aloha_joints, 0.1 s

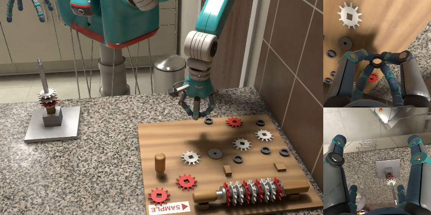R joints 100 13 -52 86 97 -110 5, 349 60 1178, 0 0 -100, 0 100 0, 126, tips 0 -73 123, 72 0 123, 0 72 123, -72 0 123. L joints 59 130 -97 110 -70 55 -70, 181 644 986, -1 0 -100, 57 -82 -1, 22, tips 0 17 122, 17 0 121, 0 -18 122, -18 0 122. Torso joints 500. Base. Camera 800 1115 1568, -57 -57 -59, -70 71 0
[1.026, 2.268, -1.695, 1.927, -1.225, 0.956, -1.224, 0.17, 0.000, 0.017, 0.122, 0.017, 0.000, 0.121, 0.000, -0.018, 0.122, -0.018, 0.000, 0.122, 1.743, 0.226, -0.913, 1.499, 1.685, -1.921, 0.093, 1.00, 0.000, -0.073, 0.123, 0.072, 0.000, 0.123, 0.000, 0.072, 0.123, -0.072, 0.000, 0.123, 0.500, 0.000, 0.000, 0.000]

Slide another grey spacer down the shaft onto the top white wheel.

[1.039, 2.202, -1.559, 1.936, -1.245, 1.061, -1.087, 0.05, 0.000, 0.007, 0.117, 0.001, 0.000, 0.113, 0.000, -0.002, 0.113, -0.002, 0.000, 0.114, 1.743, 0.226, -0.913, 1.498, 1.684, -1.920, 0.093, 1.00, 0.000, -0.073, 0.123, 0.072, 0.000, 0.123, 0.000, 0.072, 0.123, -0.072, 0.000, 0.123, 0.500, 0.000, 0.000, 0.000]
